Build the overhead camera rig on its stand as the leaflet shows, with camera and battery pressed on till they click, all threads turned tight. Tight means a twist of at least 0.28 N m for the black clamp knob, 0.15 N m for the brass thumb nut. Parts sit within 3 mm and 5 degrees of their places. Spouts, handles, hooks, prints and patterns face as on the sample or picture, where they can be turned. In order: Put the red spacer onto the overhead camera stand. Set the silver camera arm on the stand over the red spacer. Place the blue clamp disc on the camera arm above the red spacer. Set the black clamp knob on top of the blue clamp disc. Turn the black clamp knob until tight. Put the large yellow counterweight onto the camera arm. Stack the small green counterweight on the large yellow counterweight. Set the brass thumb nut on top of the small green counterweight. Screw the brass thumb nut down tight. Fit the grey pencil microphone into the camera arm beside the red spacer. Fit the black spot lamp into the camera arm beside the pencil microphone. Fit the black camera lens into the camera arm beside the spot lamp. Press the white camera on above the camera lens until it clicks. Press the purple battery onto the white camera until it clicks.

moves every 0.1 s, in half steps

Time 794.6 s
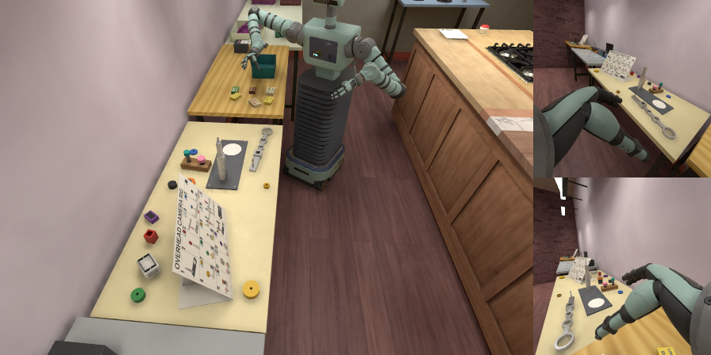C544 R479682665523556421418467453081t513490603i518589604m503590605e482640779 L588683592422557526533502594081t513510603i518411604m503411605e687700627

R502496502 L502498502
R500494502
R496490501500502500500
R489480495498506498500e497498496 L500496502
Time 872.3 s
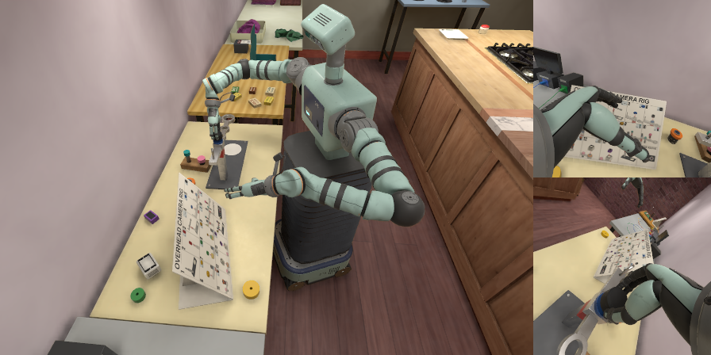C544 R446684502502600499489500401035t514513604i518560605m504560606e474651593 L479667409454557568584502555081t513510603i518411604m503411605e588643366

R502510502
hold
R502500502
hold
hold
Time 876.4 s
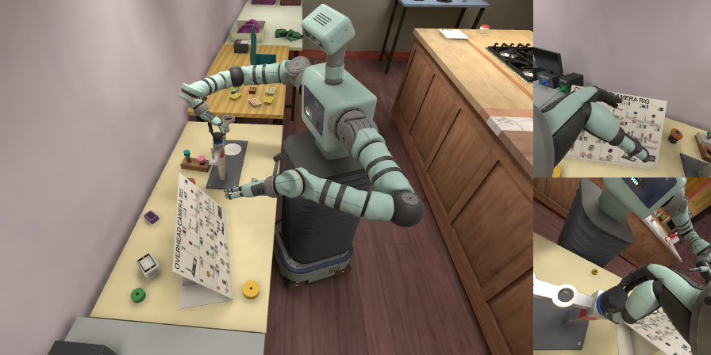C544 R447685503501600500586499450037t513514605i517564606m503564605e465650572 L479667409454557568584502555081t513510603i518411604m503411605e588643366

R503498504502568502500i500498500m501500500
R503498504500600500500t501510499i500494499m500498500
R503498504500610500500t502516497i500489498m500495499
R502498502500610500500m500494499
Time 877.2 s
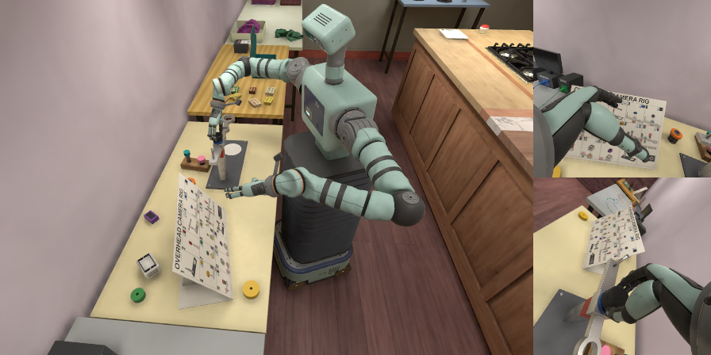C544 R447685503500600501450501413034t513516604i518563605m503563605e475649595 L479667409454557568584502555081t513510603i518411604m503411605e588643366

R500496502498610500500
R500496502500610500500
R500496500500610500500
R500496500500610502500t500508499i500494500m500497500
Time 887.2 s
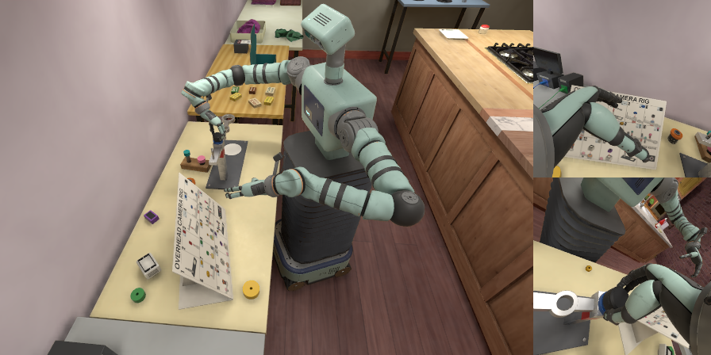C544 R446685504501600499582499443040t513512605i518565606m503565606e466651576 L479667409454557568583502555081t513510603i518411604m503411605e588643366

R502496500500460502500t500504499i500494499m501499499
R503496504502514502500t500505499i500499499
R503498506502568500500t500500499i500499500m500499500
R503498506500600500500t501506499i499495499m500496499
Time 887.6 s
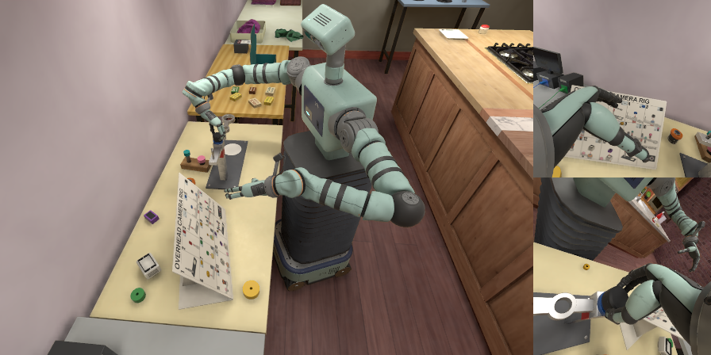C544 R447685504500600501567500426038t512514604i518564605m503565605e467651577 L479667409454557568584502555081t513510603i518411604m503411605e588643366

R503496504500610500500t502511499i499490499m500494499
R502496502500612500500t501516497i499488498m500492498
R500498500498610500500e530488559
R500498500498610502500t501513497
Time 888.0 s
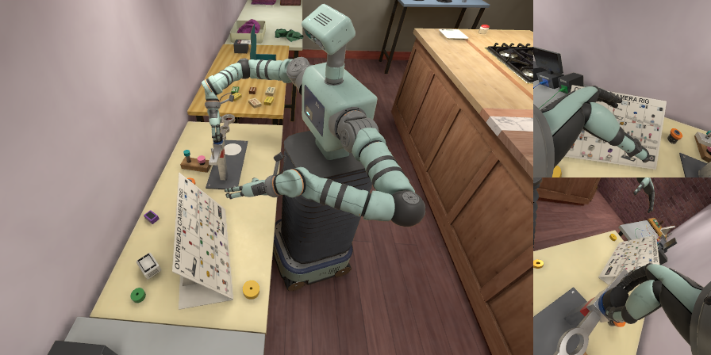C544 R447686503500600501490501401034t513516604i518563605m503564605e473650592 L479667409454557568584502555081t513510603i518411604m503411605e588643366

R498496502498610502500
R498496502498610500500
R498498502498610500500t500513497e482488474
R498496502498610502500
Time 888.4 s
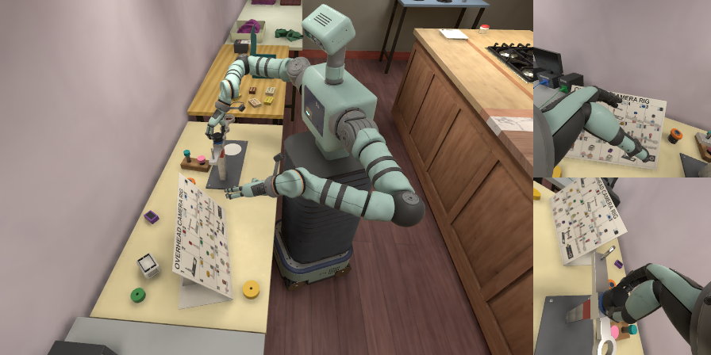C544 R447686503501600501420501441034t514516604i518563605m503563605e473646593 L479667409454557568584502555081t513510603i518411604m503411605e588643366

R499496504500612502500
R499496504500612500500t499507499i500494499m500496499
R499496504500610502500t499500500i499500500m500501500
R499496506501584504500t500499500i500501500
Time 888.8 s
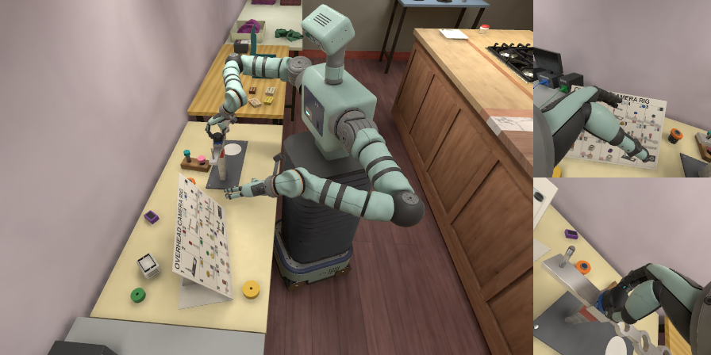C544 R446686503500600500402500518037t514514604i518563605m503564605e465637576 L479667409454557568584502555081t513510603i518411604m503411605e588643366

R501494506500540502500t500499500i500502500m500502500
Rt500499500i500503500m500503500
Rt500498500i500503500m500503500
Rt500497500i500504500m500504500
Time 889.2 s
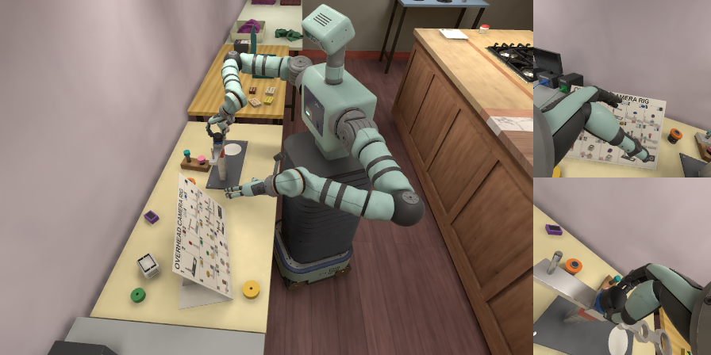C544 R446685503500600500404500528042t514512604i518566605m503567605e464633571 L479667410454557568584502555081t513510603i518411604m503411605e588643366

Rt500497500
Rt500499500
R502498500500476500500t499499500
R504500499500432500500t499500500
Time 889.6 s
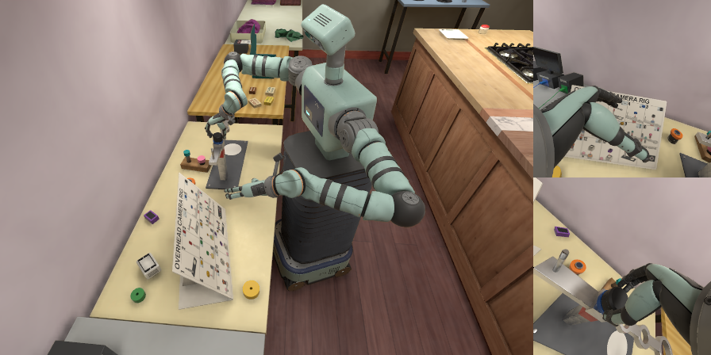C544 R446685502501600501401500513046t513510604i518569605m503569605e464635573 L479667409454557568584502555081t513510603i518411604m503411605e588643366

R504500503498402500500i499500500
R503498508498390500500
R503496506498388500500
R503496504498390500500
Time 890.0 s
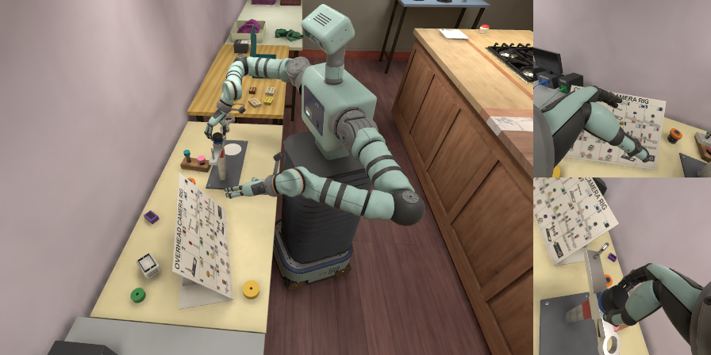C544 R447686503501600501423501436046t513510604i517569605m503569605e471646590 L479667410454557568584502555081t513510603i518411604m503411605e588643366

R500496502498390500500
R500496502498390500500e512522515
R500496502498390500500
R500498502498392500500
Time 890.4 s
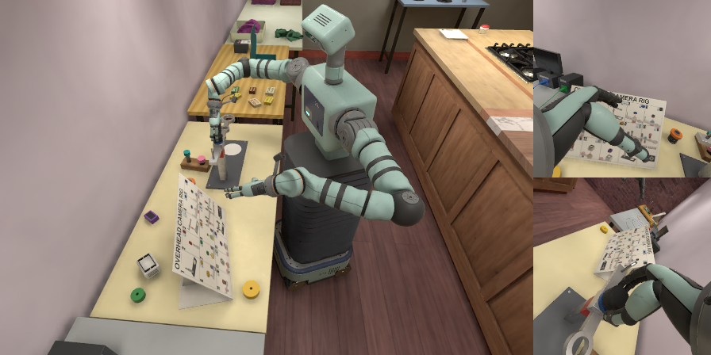C544 R447685504500600501495501400046t513510604i517569605m503569605e474650594 L479667409454557568584502555081t513510603i518411604m503411605e588643366

R500496502498392500500
R502496502498390500500
R502498502500390500500t500505500i500495500m500495500
R502498502500390500500
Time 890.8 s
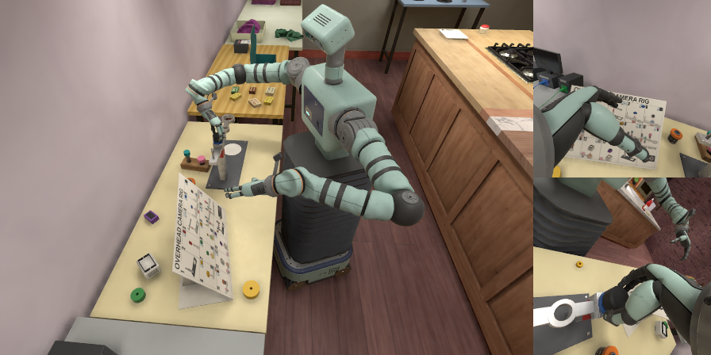C544 R447686504500600499571499429042t513512604i517566606m503567605e468652581 L479667409454557568583502555081t513510603i518411604m503411605e588643366

R502496502500414500500t500505500i500495500m500495500
R500496502502460502500t500504500i500495500m500495500
R503498504502516502500t500499500i500499500m500495500
R504498503502568502500t499502500i500497500m500499500
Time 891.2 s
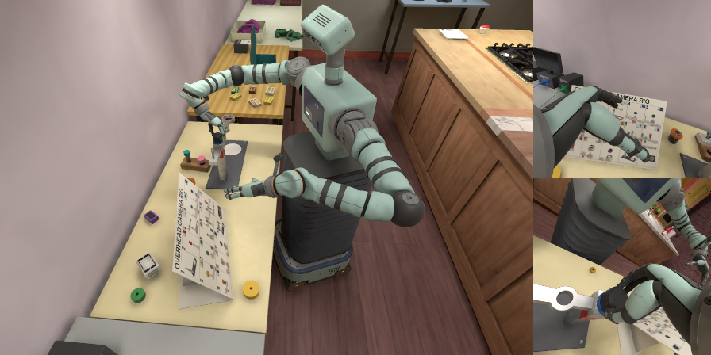C544 R447685504500600500579500439038t513513604i518564606m503563606e465650574 L479667409454557568584502555081t513510603i518411604m503411605e588643366

R503498504500600500500t500509499i500494499m500498499
R501498504500610500500t502516497i500491498m500496498
R500498502500610500500t502517497i500490498m500494498
R500496500498610500500t502516497i499488498m501492498e530486557
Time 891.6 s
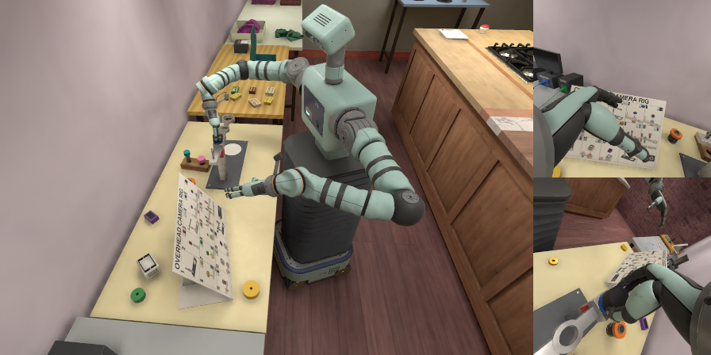C544 R447686504500600501510501401034t513517604i518563605m503564605e472651590 L479667409454557568584502555081t513510603i518411604m503411605e588643366

R500496500498610502500
R500498500498610502500
R500498500498610500500i499488497e496482497
R500496502498610500500
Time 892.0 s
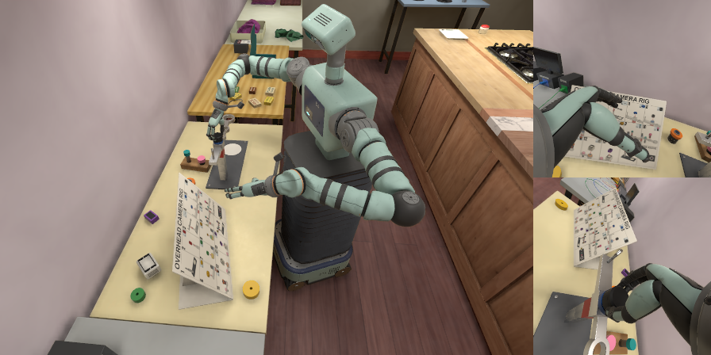C544 R447686503501600501433501425034t513516604i518563605m504563605e474646594 L479667409454557568584502555081t513510603i518411604m503411605e588643366

R500496502498610502500
R500496502500610502500
R500496502500610500500t500508498i500494499m500497499
R498496502500610500500t499500500i500500501m500501500
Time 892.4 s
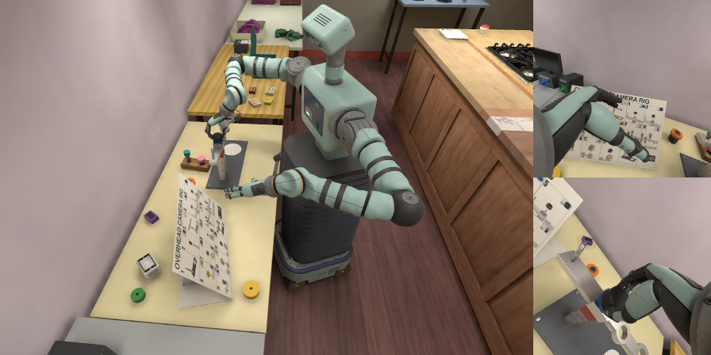C544 R446686503501600500400501499035t513515604i518563605m504563605e467641581 L479667409454557568584502555081t513510603i518411604m503411605e588643366

R499496504500586502500t500499500i500501500
R501494504501542504500t500499500i500502500m500502500
Rt501499500i500503500m500503500
Rt501498500i500503500m500503500
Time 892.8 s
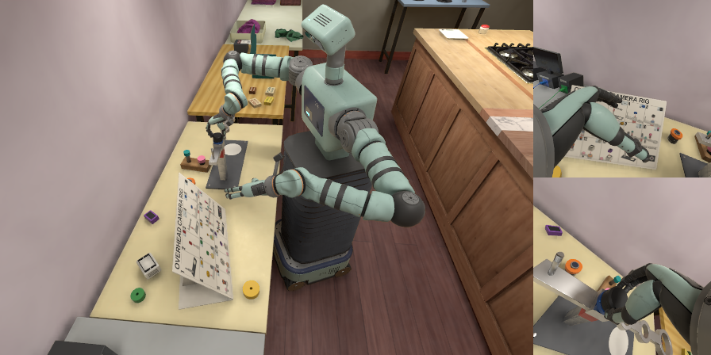C544 R446685503499600500404499528040t513513604i518565606m504566605e464633571 L479667409454557568584502555081t513510603i518411604m503411605e588643366

Rt501496500i500504500m500503500
Rt500496500
Rt500498500
R502498502500474498500t499500500m500501500
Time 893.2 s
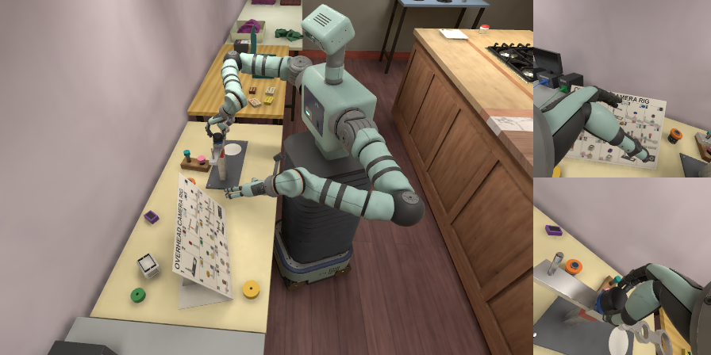C544 R446685503500600500403500525046t513509605i518569606m504568605e463633571 L479667409454557568584502555081t513510603i518411604m503411605e588643366

R504500501500430498500
R504500503500402500500
R503498506498392500500
R503496506498390500500
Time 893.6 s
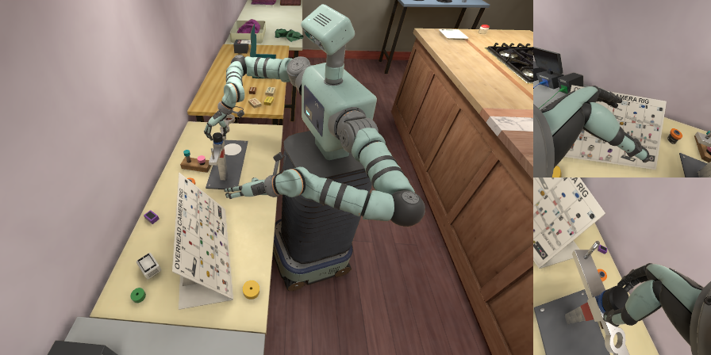C544 R447686503501600501411501454046t513510605i518569606m504569605e469644586 L479667410454557568584502555081t513510603i518411604m503411605e588643366

R503496504498390502500
R502498502498390500500
R500498502498390500500e512520515
R498496502498390500500
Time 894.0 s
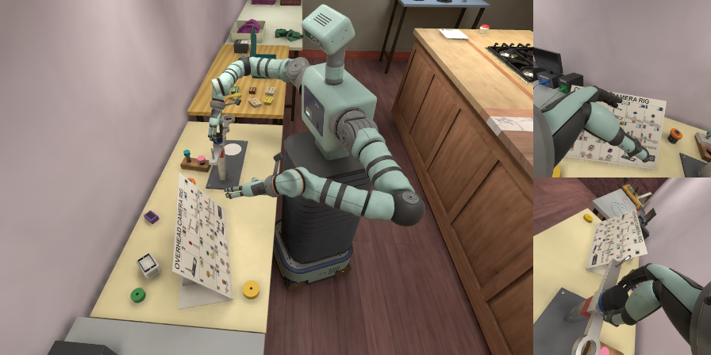C544 R447686504500600501474501403046t513510605i518569606m504569605e475648595 L479667409454557568584502555081t513510603i518411604m503411605e588643366

R500496502498390498500
R502496502498390500500
R502496502498390500500
R502496502500390500500t500505500i500495500m500495500
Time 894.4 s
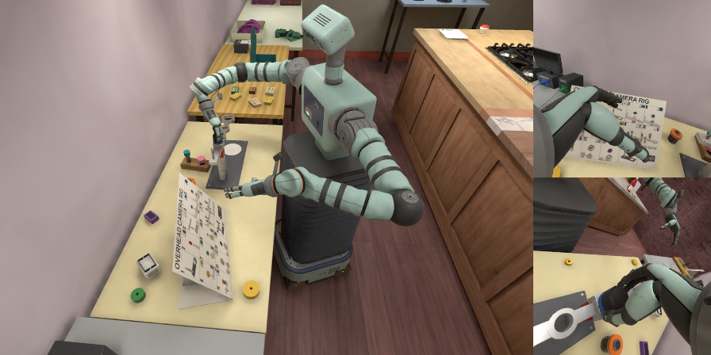C544 R447686504500600499555499416046t513510605i518569606m504569605e470651585 L479667410454557568584502555081t513510603i518411604m503411605e588643366

R502498502502390500500
R502498502500416502500t500505500i500495500m500495500
R500496502500460502500t500504500i500494500m500495500
R503498504502514500500t500500499i500499500m500499500
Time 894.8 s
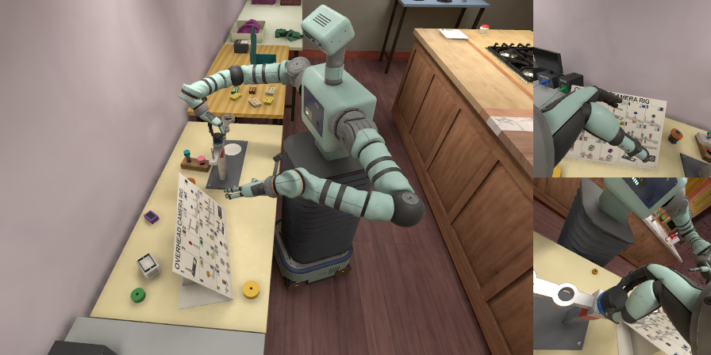C544 R446686503500600499587499450037t513514605i518564606m504564606e465649572 L479667409454557568584502555081t513510603i518411604m503411605e588643366

R504498503502568500500t500506499i499495499m500499499
R503498504502600502500t501513498i499492498m500497499
R503496504500610502500t502517497i499490498m500495499
R502496502498612500500e536500572
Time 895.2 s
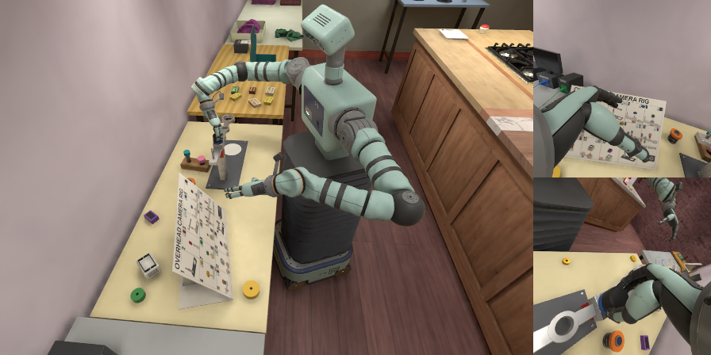C544 R447686504500600501530501405035t512516604i518563605m504564605e470651586 L479667409454557568584502555081t513510603i518411604m503411605e588643366

R502498500498610500500t503516497i499488498m500493499
R500496500498610500500t503515497m500493498
R502496500498610500500
R502498502498608500500
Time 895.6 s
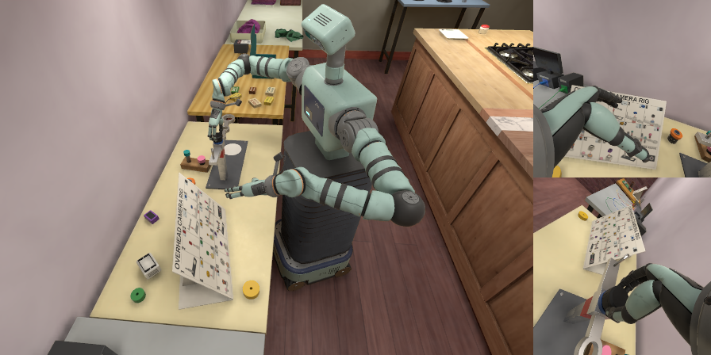C544 R447686503501600501450501413034t513516604i518563605m503563605e474646595 L479667409454557568584502555081t513510603i518411604m503411605e588643366

R500498502500610500500e482490474
R500496500500610502500
R500496500500610502500
R500496502500610502500t500508499i500494499m500497500
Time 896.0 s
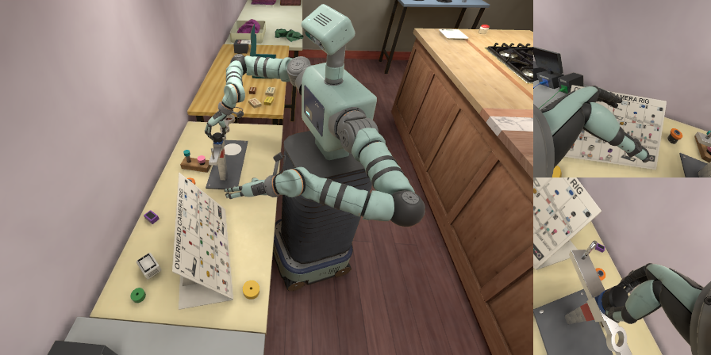C544 R447686503501600500402501478034t513516604i518563605m503563605e469643586 L479667409454557568584502555081t513510603i518411604m503411605e588643366

R500496502500612502500t499500500i500500501m500500501
R500496502501586504500t500499500i500501500m500501500
R500496502503540504500t500499500i500502500m500502500
R501496504t501499500i500502499m500502499
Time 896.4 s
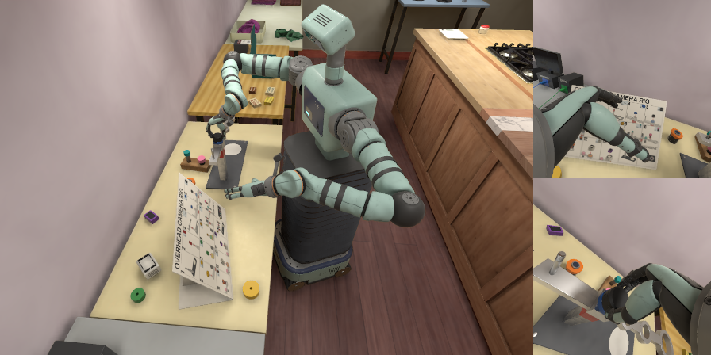C544 R446686503499600500404499528039t512513604i518565606m503565605e464634571 L479667409454557568584502555081t513510603i518411604m503411605e588643366

Rt501498500i500503500m500503500
Rt501496500i500504500m500503500
hold
hold
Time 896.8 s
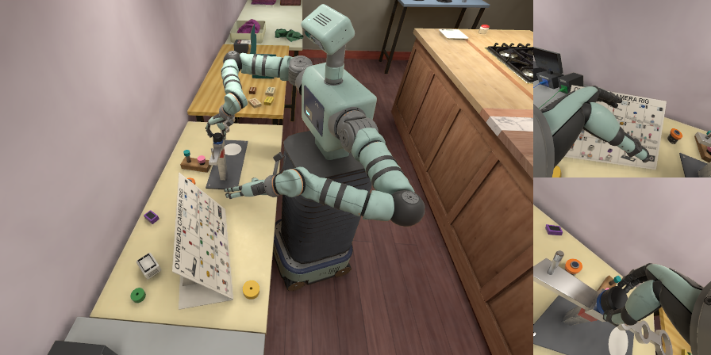C544 R446686503499600500404499527046t513510604i518569606m503568605e463633571 L479667409454557568584502555081t513510603i518411604m503411605e588643366

R504498499500454498500t500499500m500501500
R504498501500408498500
R503498508498392500500
R503498508498390500500
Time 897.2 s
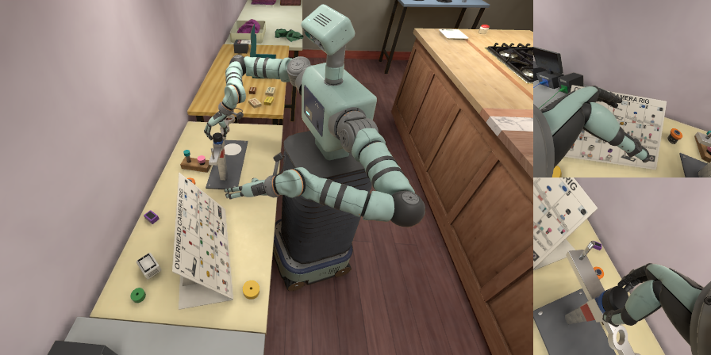C544 R447686503501600501407501464047t513509604i518569606m503568605e468643584 L479667409454557568584502555081t513510603i518411604m503411605e588643366

R503496506498390502500
R502496502498390502500
R500496502498390500500
R498496502498390500500
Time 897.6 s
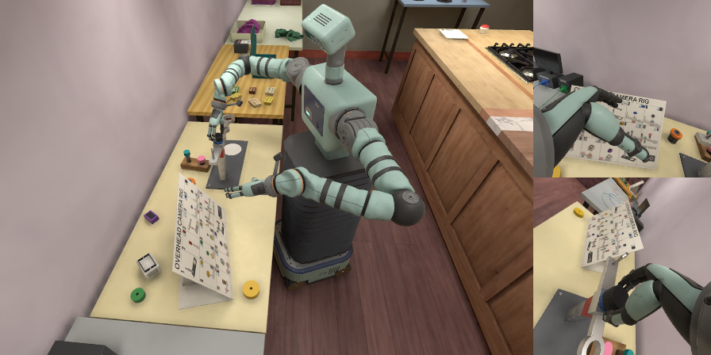C544 R447686504500600501464501407047t513509604i518569606m503568605e475647595 L479667409454557568584502555081t513510603i518411604m503411605e588643366

R498498502498390500500e491526479
R501498504498390498500
R502496502498390498500
R502496502500390500500t500503500i500497500m500497500
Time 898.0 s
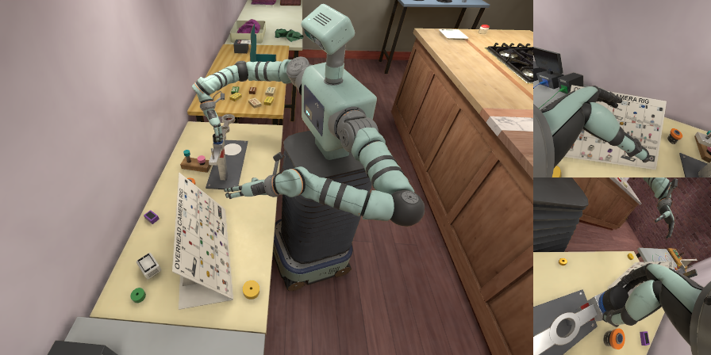C544 R447686504501600500546500411047t513509604i518569606m503568605e471651587 L479667410454557568584502555081t513510603i518411604m503411605e588643366

R502496502500390502500t500505500i500495500m500495500
R502496502500398500500t500505500m500495500
R500498502500436500500t500505500i500495500m501500500
R500498502502486502500t499504500i500494500m500501500
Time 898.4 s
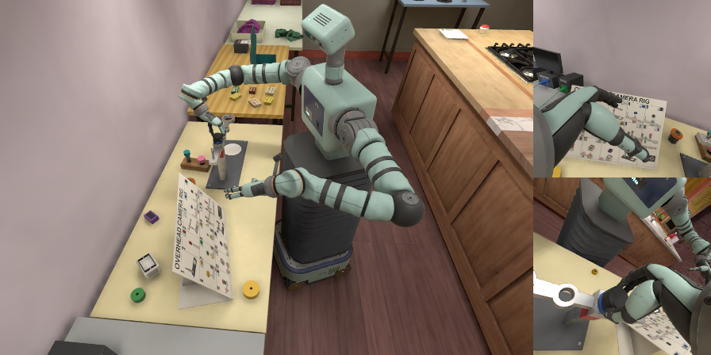C544 R446686504501600499587499451038t513514605i518564606m504565605e465649572 L479667409454557568584502555081t513510603i518411604m503411605e588643366

R504496503502544502500t499500500i500499500m500499500
R504498503500588500500t500506499i500495499m500496499
R503498504500606500500t502513498i499492498m500494499
R500498502500610500500t503517497i499490498m500494499
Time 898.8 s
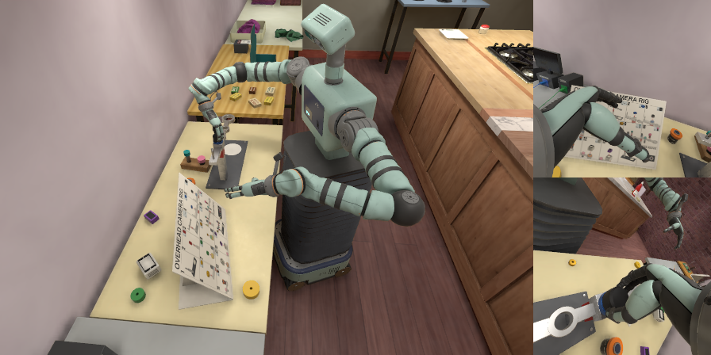C544 R447686504500600501541501409035t512516604i518563605m503565605e469651584 L479667410454557568584502555081t513510603i518411604m503411605e588643366

R500498500500612502500
R500498500498610502500t502514497i499489498e527480553
R500498502498610500500t501514497
R500498502498610500500
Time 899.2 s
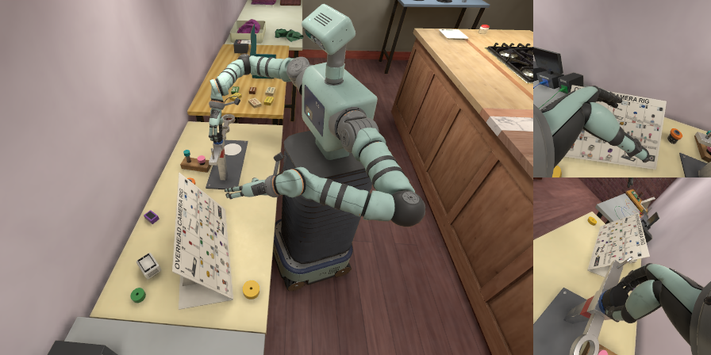C544 R447686503500600501460501409035t514517604i518563605m503564605e475646595 L479667409454557568584502555081t513510603i518411604m503411605e588643366

R500498500498610500500m501494498
R500498502498610500500
R500496502500610502500
R498496502500610502500t500510498i499492498m500496499
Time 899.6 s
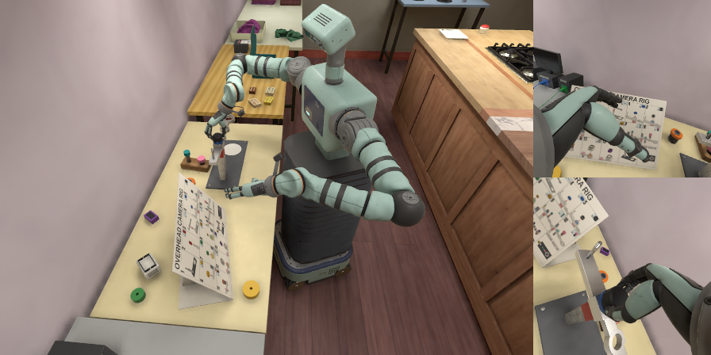C544 R447686503501600500405501469035t514516604i518563605m504564605e470642588 L479667409454557568584502555081t513510603i518411604m503411605e588643366

R498496502500610500500t500504500i500497500m500499500
R498496502500602500500t499500500i500501500m500501500
R501496504500564502500t500499500i500502500m500502500
R501496504t500499500i500503500m500502500
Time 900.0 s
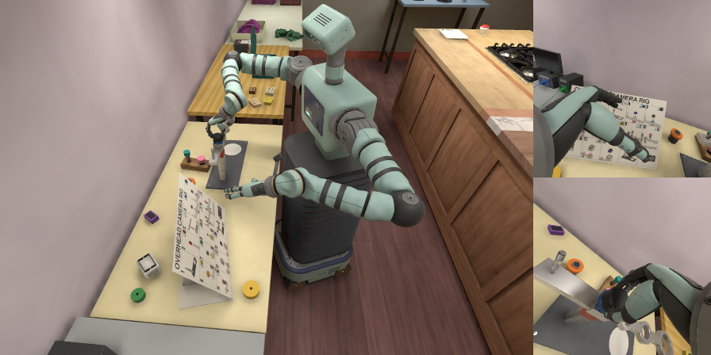C544 R446686503500600500404500527039t513514605i519565605m503565605e464633571 L479667409454557568584502555081t513510603i518411604m503411605e588643366

Rt501499500i500503500m500503500
R501496504500500500500t501497500i500504500m500504500
Rm500502500
R502498502500492500500t500498499
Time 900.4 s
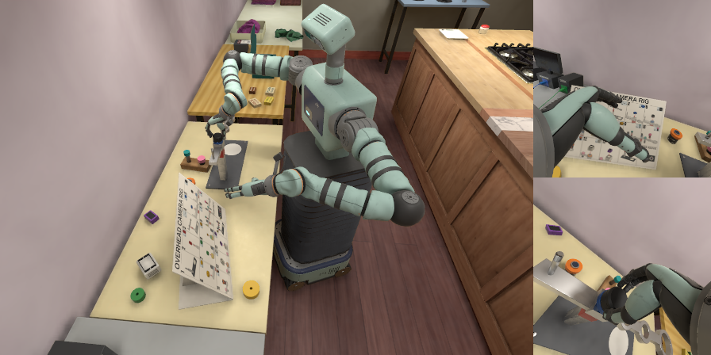C544 R446686503500600500404500527045t514511605i519568605m503569605e464632571 L479667409454557568584502555081t513510603i518411604m503411605e588643366

R504498501500454500500t499498500
R504498501500412500500t499499500i499500500
R503498506498394500500
R503498508498390500500t499500500
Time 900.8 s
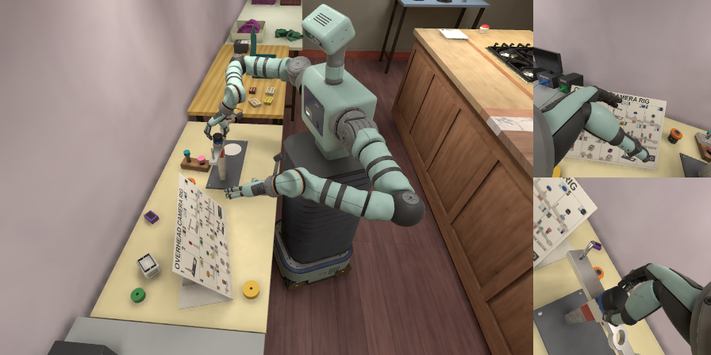C544 R447686503501600501407501464046t513510604i518569605m503568605e468642584 L479667409454557568584502555081t513510603i518411604m503411605e588643366

R503496506498390500500e539532569
R502496502498390500500
R500498500498390500500
R498496500498390500500
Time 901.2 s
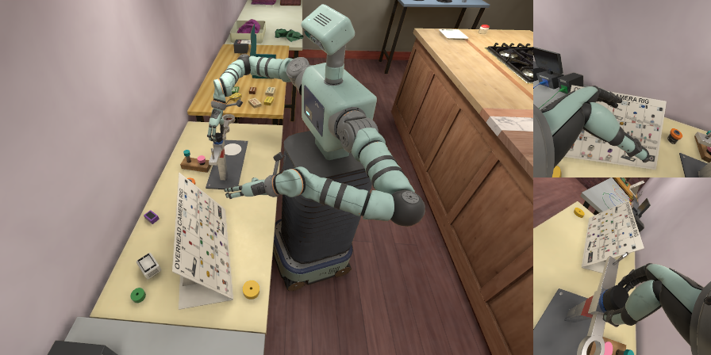C544 R447686504500600502465502406046t513510604i518569605m503568605e474647595 L479667409454557568584502555081t513510603i518411604m503411605e588643366

R500496502498390500500
R501496504498390500500
R501496504498392500500
R502496502498392500500t500503500i500497500m500498500
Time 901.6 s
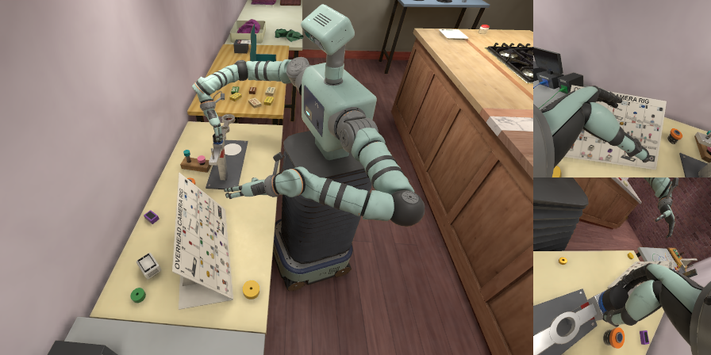C544 R446686504500600500545500411046t513510604i518569605m503568605e471650588 L479667410454557568584502555081t513510603i518411604m503411605e588643366

R502498502500390500500t500505500i500495500m500495500
R502496500500398500500t500505500i500495500
R502496500502436500500t500505500i500495500m500501500
R502496502502484502500t500504500i500501500m500502500
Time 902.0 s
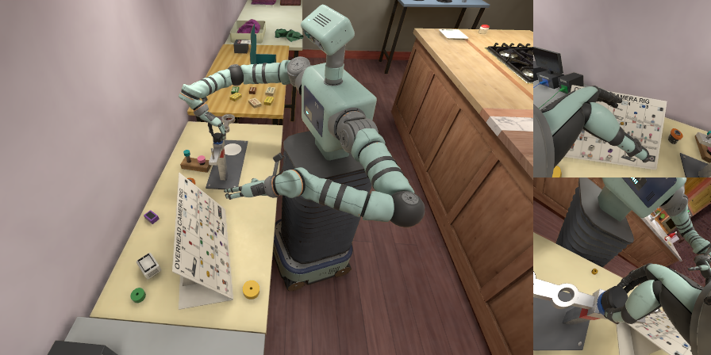C544 R446686503501600500587499451039t513514605i518565606m503566605e465649572 L479667409454557568584502555081t513510603i518411604m503411605e588643366

R503498506502544502500i500497500m500499500
R503498506500588500500t500509499i500493499m500495500
R504496503500606500500t501515497i500489498m500493499
R502496502500610500500t502515497i500489498
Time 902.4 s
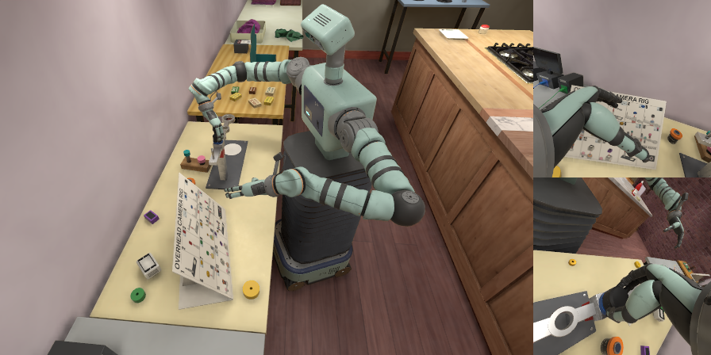C544 R447686504500600501540501409035t512517604i518564605m503565605e469650584 L479667410454557568584502555081t513510603i518411604m503411605e588643366

R500498500498610500500t503516496i499488497m500492498
R500496500498610502500e527482551
R502496500498610502500i499488498
R500496500498610500500t501515497
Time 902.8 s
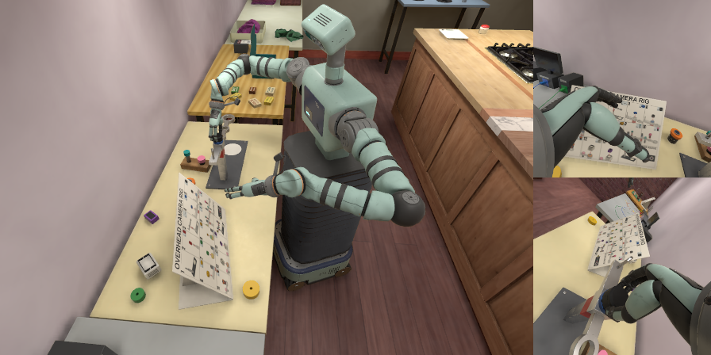C544 R447686503500600501460501409034t514517604i518563605m503564605e474646595 L479667409454557568584502555081t513510603i518411604m503411605e588643366

R500496500498610500500
R500496500498610500500
R500496500500610500500
R500496502500610500500t500512497i499491498m501496499
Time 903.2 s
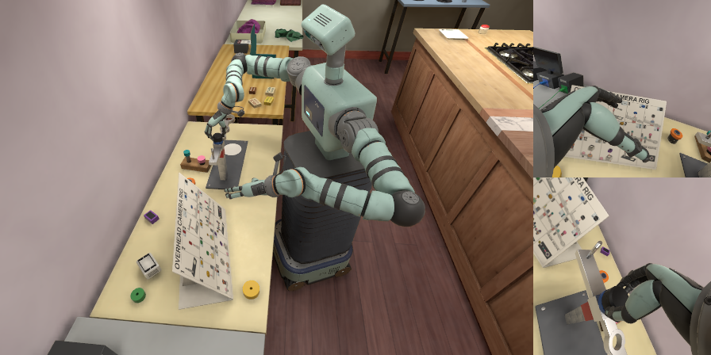C544 R447686503501600500405501469034t514516604i518563605m503563605e470642588 L479667409454557568584502555081t513510603i518411604m503411605e588643366

R500496502500610502500t500504500i500497500m500499500
R500496502500602502500t500499500i500501500m500501500
R500494502500564502500i500502500m500502500
R501496504t501499500i500503500m500502500
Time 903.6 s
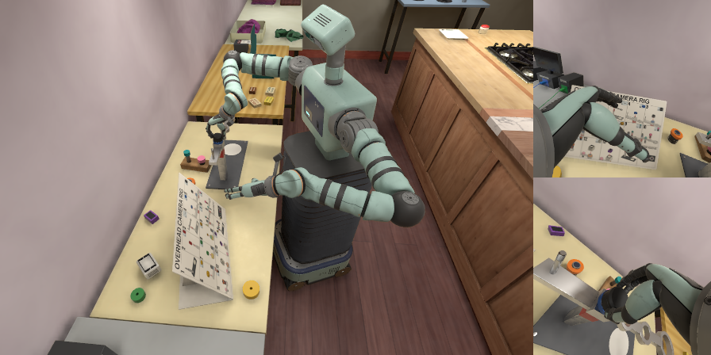C544 R446686503499600500404499527039t513513605i519564605m503565605e464633571 L479667409454557568584502555081t513510603i518411604m503411605e588643366

R501496504500504500500t501499500i500503500m500503500
Rt501496500i500504500m500504500
Rt500496500m500503500
R502498502500492500500i499502500
